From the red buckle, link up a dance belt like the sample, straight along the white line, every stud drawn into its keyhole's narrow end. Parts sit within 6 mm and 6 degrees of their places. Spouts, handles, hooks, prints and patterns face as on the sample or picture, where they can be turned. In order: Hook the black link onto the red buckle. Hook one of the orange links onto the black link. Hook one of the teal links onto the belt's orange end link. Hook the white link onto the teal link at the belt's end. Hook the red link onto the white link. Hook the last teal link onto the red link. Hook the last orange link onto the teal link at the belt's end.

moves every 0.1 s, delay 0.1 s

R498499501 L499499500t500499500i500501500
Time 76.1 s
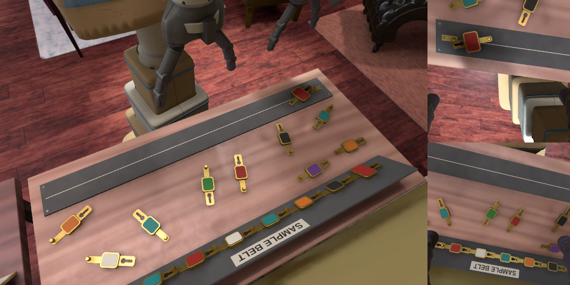C559 R497583325500600500581500559126t500426646i500574647e442502329 L555605386499600500419499441126t500575646i500426647e578514430

L500501501500497500500t500488500i500512500
L502506502500492500500
L507514502500483500500t500489500i500511500
L513523503500473500500t500493499i500510499
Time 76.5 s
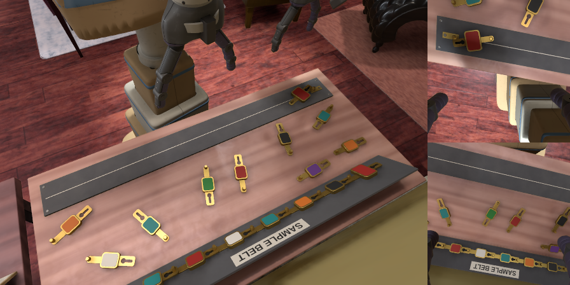C559 R497583326500600500581500559126t500426646i500574647e442502329 L556607387499600500424499435110t500564646i500437647e579515430

R499499500 L518532504500464499500t500494500i500511500
L521538505500458499500t500495500i500511500
L523542505499454499500t500494500i500512500
L524543505499452499500t500493500i500512500e509531503
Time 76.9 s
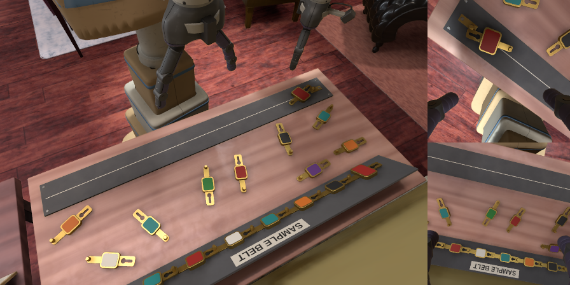C559 R497583325500600500581500559126t500426646i500574647e442502329 L564621388499600500467500405091t500556646i500449647e583525431

L524542505499452499500t500492500i500505500e507530503
L523541505499453499500t500492500i500505500e505531502
L522539505499456500500t500492500i500503500e504529503
L519534504499461500500t500496500i500501500e503527502
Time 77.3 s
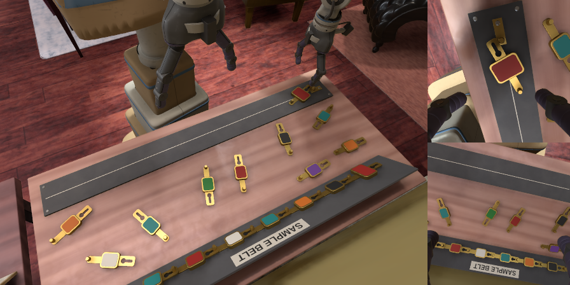C559 R497583325500600500581500559126t500426646i500574647e442502329 L575639389500600500535500406073t500547646i500457647e586538432

L514526503500470499500t500498500i500511499
L509517502500480499500t500498500i500501500
L504508501499490499500t500492500i500510499
L501502501499496499500t500497500i500496500
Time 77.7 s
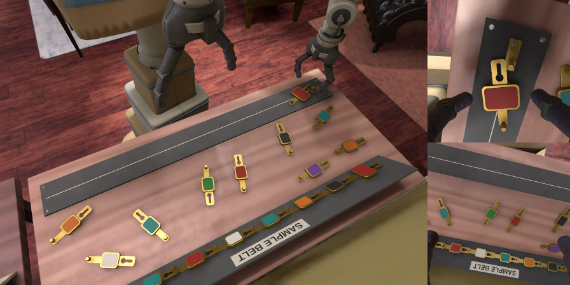C559 R497583325500600500581500559126t500426646i500574647e442502329 L581650390500600500568500426063t500543646i500463646e587546433

hold
L498498500500500500500
hold
hold
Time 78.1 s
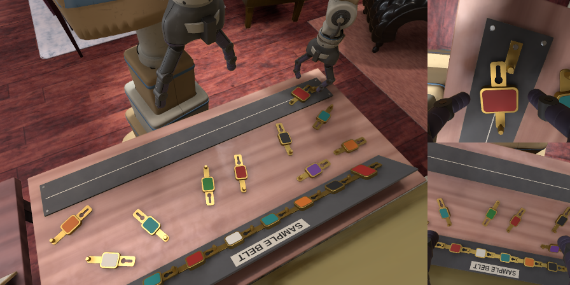C559 R497583325500600500581500559126t500426646i500574647e442502329 L581650390500600499569499428063t500540646i500460646e587547433

L497499499
L495499498
L493500495
L490501492501500500500
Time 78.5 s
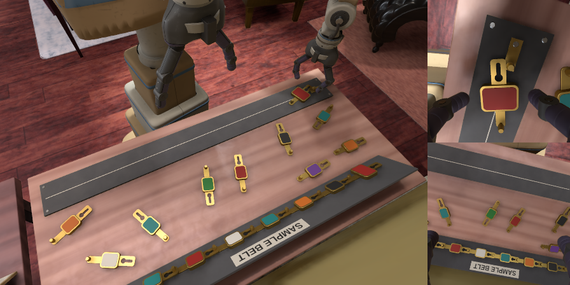C559 R497583325500600500581500559126t500426646i500574647e442502329 L580650390500600500569499428064t500540646i500460646e587547433

L490503492
L492505493
L494507496
L496510498
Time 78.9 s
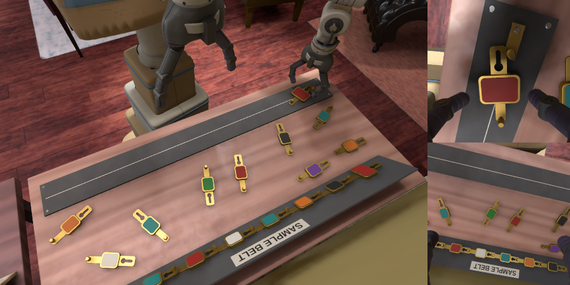C559 R497583325500600500581500559126t500426646i500574647e442502329 L577653387500600501569500428064t500540646i500460646e585549428

L498512500
L499511500t500499500i500501500
L499508500t500493500i500507500
L499505501t500493499i500511499
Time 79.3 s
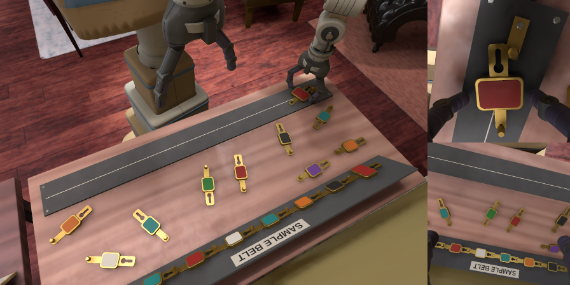C559 R497583325500600500581500559126t500426646i500574647e442502329 L576658386500600501569500428063t500540646i500460646e584552427

L499501501t500495500i500505500
Lt500499500i500505500
Lt500494499i500509499
Lt500484497i500522495
Lt500475493i500534489
Lt500475493i500534488
L498498500t500474492i500536487
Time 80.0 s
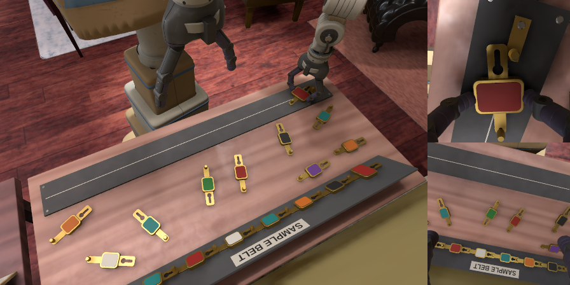C559 R497583325500600500581500559126t500426646i500574647e442502329 L576659386500600500569500428048t500533646i500468646e584553427

L498494500
L499489501500501500500t500475492
L500483503500503500500i500535487
L502480506500507500500
L505485513500514500500
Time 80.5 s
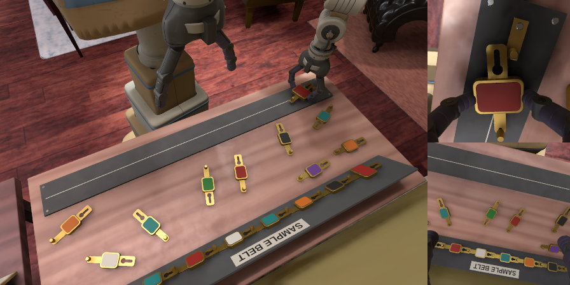C559 R497583325500600500581500559126t500426646i500574647e442502329 L577655387500600500568500426047t500532646i500468646e585551428

L508493518501520500500
L508500517501519500500e504503514
L505502512500514500500e503506510
L502501506500507500500e501503504
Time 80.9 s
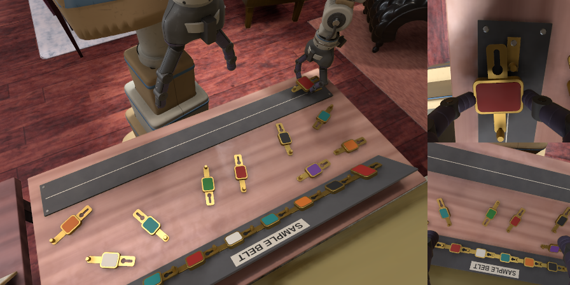C559 R497583325500600500581500559126t500426646i500574647e442502329 L580652392500600501549501413047t500532646i500468646e587549434

hold
hold
hold
hold
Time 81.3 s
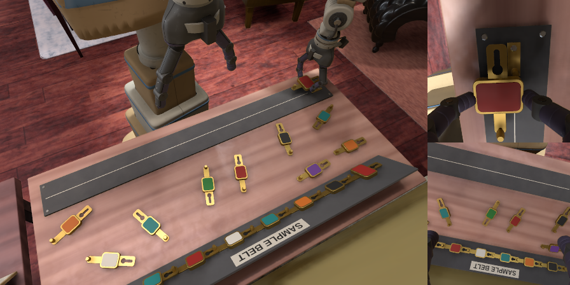C559 R497583325500600500581500559126t500426646i500574647e442502329 L581653394500600501543501410047t500532646i500468646e588549435

hold
L498497501
hold
Lt500476493i500535488
hold
L498498500
hold
L498499497
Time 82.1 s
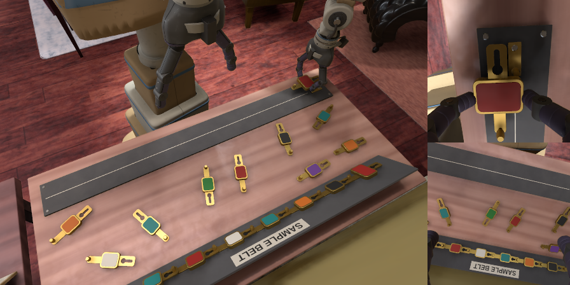C559 R497583325500600500581500559126t500426646i500574647e442502329 L580653394500600501543501410047t500532646i500468646e588549435

L499500492
L499500488
L500501487
L499502490
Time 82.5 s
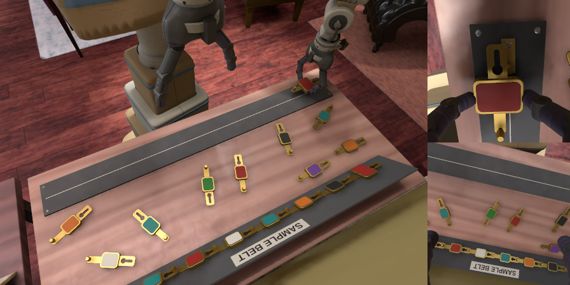C559 R497583325500600500581500559126t500426646i500574647e442502329 L580653391500600501543501410047t500532646i500468646e587550432

L499503495
hold
hold
L499498500
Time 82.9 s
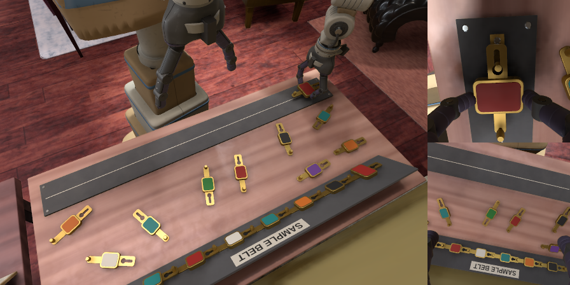C559 R497583325500600500581500559126t500426646i500574647e442502329 L581655388500600501543501410047t500532646i500468646e586551430

hold
hold
L499499501
L499500500
L499501500
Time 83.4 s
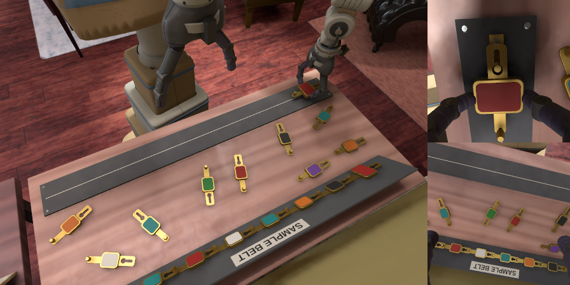C559 R497583325500600500581500559126t500426646i500574647e442502329 L581655388500600501543501410047t500532646i500468646e586551430

L499502500
L499503501
L498503501
L498502500
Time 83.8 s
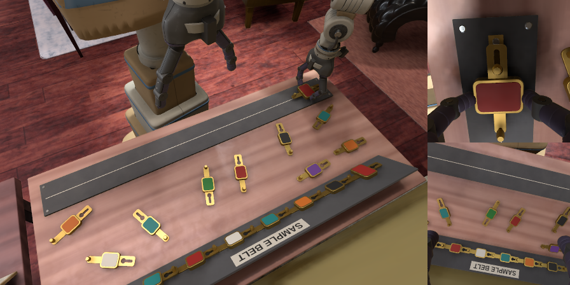C559 R497583325500600500581500559126t500426646i500574647e442502329 L581657388500600501543501410047t500532646i500468646e585552429

L499501500
L499500500
hold
hold
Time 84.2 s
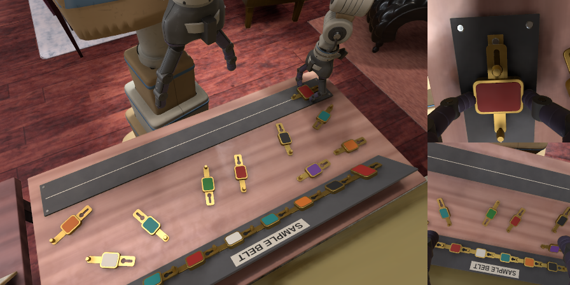C559 R497583325500600500581500559126t500426646i500574647e442502329 L581658388500600501543501410047t500532646i500468646e585553429

L498499501
L497499500
L496499500
L494498498
L493498497
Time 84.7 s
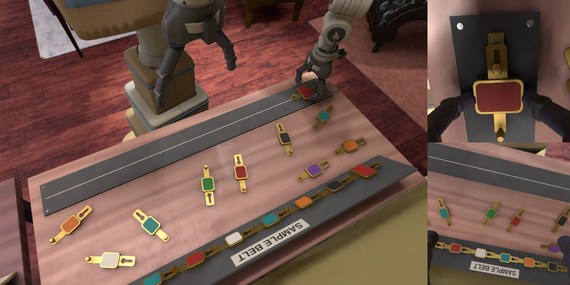C559 R497583325500600500581500559126t500426646i500574647e442502329 L580658388500600501543501410047t500532646i500468646e585553429

L491498496
L490499497
L491499497
L494499498t500482495i500526492
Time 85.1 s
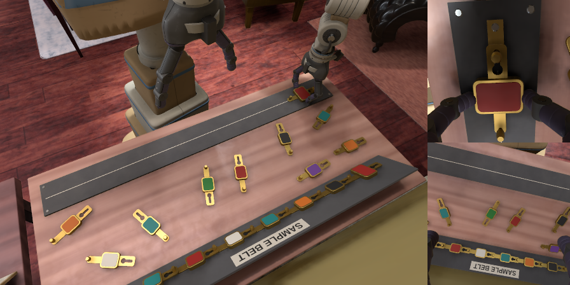C559 R497583325500600500581500559126t500426646i500574647e442502329 L577659386500600501543501410047t500532646i500468646e584554427

Lt500494499i500509499
Lt500501500i500499500
Lt500503500i500497500
Lt500505500i500495500
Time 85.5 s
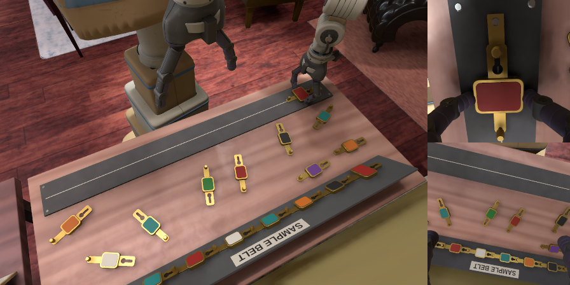C559 R497583325500600500581500559126t500426646i500574647e442502329 L576659386500600501543501410050t500534646i500467646e584554426

Lt500507500i500493500
hold
Lt500503500i500497500
Lt500495500i500505500
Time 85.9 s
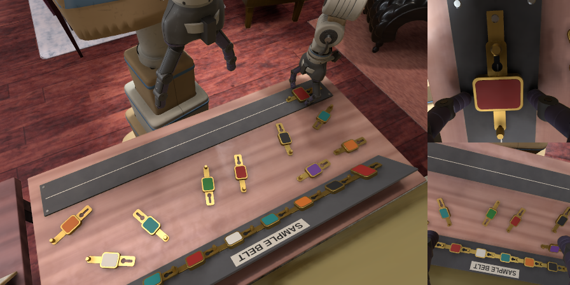C559 R497583325500600500581500559126t500426646i500574647e442502329 L576659386500600501543501410063t500540646i500461646e584554426

L498494500t500489500i500505500
L498489500t500495500
L498482501500498500500t500495500i500505500
L497479501500494500500t500497500i500505500
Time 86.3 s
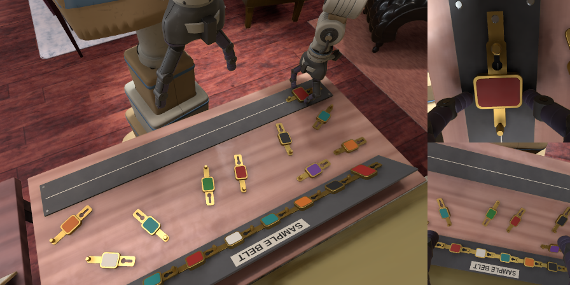C559 R497583325500600500581500559126t500426646i500574647e442502329 L576657386500600501543501410052t500533646i500464646e584553427

L497483501500485500500i500505500
L496489501501476500500t500491498i500513497
L495494502501467500500t500499500i500501500
L494497502500461500500i500499500e500502501
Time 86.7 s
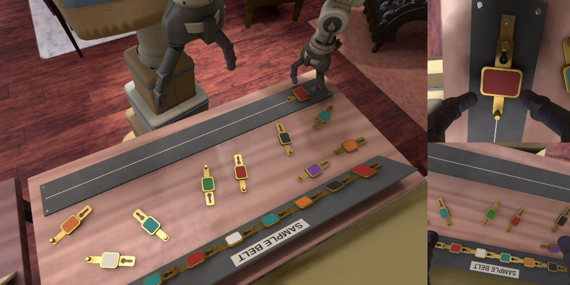C559 R497583325500600500581500559126t500426646i500574647e442502329 L575651386500600501560501420042t500529646i500471646e585550429

L493498503500457500500t500504501
L493499503500457500500i500498501
L493499503500457500500
L494499502500457500500
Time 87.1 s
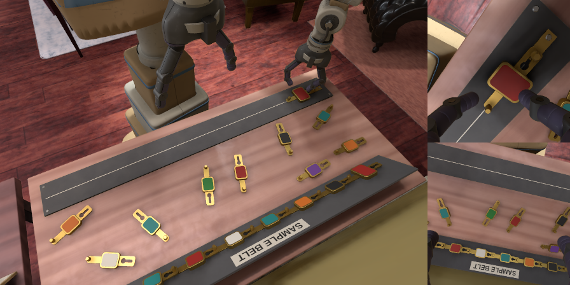C559 R497583325500600500581500559126t500426646i500574647e442502329 L573650387499600501594501467043t500530646i500470646e586552430

L494501502500460500500
L495503502500466500500
L495502501500476500500
L496501501500485500500
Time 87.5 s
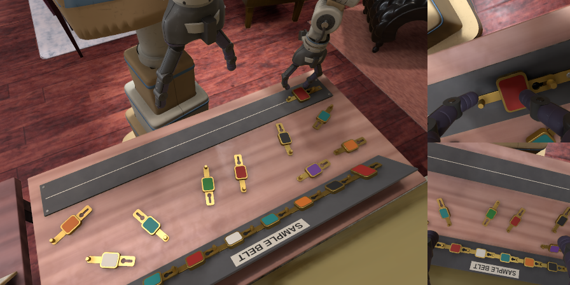C559 R497583325500600500581500559126t500426646i500574647e442502329 L571651388499600500597501522044t500530646i500470647e586556432

L497500501500493500500
hold
hold
hold
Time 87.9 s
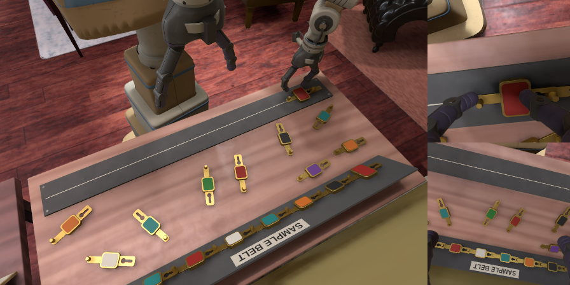C559 R497583325500600500581500559126t500426646i500574647e442502329 L570652388499600500593501536044t500530646i500470647e586557432

B503497496
L499498500 B510490486
B519480472
B527471460
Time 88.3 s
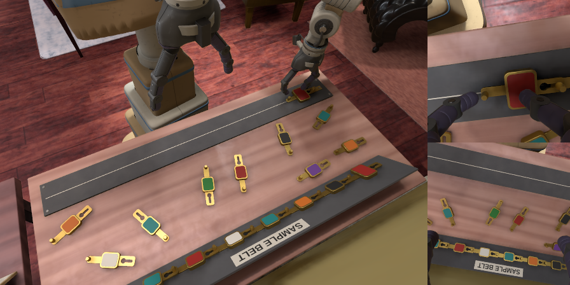C559 R494583322500600500583501556126t500426646i500574647e440502327 L569652382498600500594502533044t500530646i500470647e586557428

B531466455
B529468457
B524474464
B515484478
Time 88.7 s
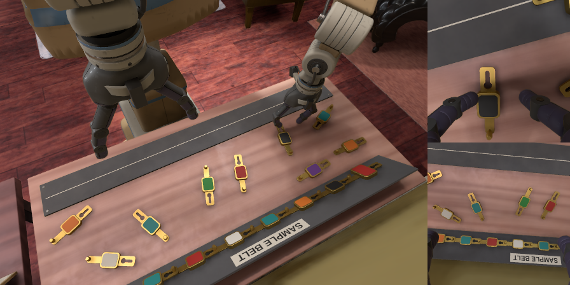C559 R477584298500600501589500546126t500426646i500574647e425502313 L559652350499600501598501521044t500530646i500470647e582557395

hold
hold
hold
hold
